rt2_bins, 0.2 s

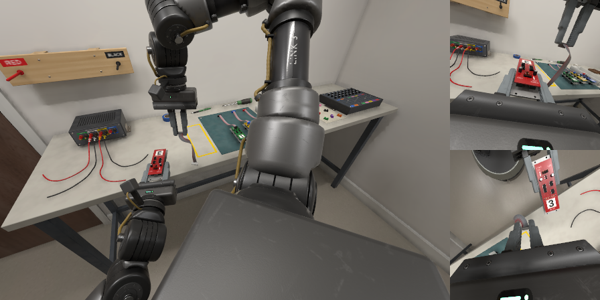R 362 -432 202, -4 12 -99, 91 40 1, 16. L 395 -340 121, 50 -87 0, -87 -50 0, 39. Camera 81 -80 485, 28 -72 -64, -93 -36 0

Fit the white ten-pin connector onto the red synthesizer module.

0 117 154 123 127 127 141 234 128 128 128 128 128 128 187
